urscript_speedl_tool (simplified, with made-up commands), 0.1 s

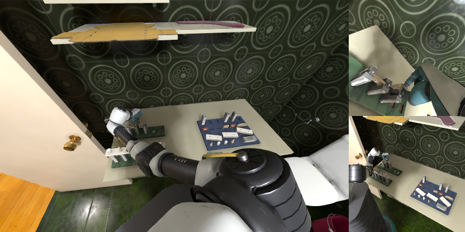R -251 609 541, 29 95 10, -11 -7 99, 0, tips 16 36 124, 16 54 126, 6 45 63, -10 43 56, -22 41 51. Base. Head -38 46. Camera 764, 0 72 69, 100 0 0

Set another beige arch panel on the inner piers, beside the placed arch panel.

speedl(in_tool([0.014, 0.004, 0.023, 0.00, 0.00, 0.00]), a=5)
rq_move(255)
set_thumb([0.000, 0.000, 0.000])
set_index([0.000, 0.000, 0.000])
set_middle([0.000, 0.000, 0.000])
set_ring([0.000, 0.000, 0.000])
set_little([0.000, 0.000, 0.000])
set_base([0.000, 0.000, 0.00])
set_head([0.00, 0.00])
